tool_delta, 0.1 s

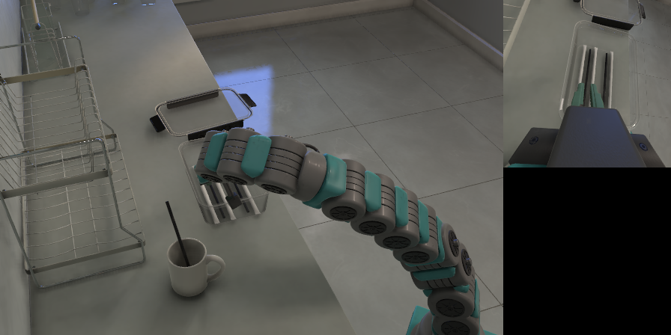R -90 833 952, -11 78 62, 92 -15 36, 11. Camera 1699, 0 64 77, 100 0 0

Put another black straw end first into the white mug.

R512525544497487500500
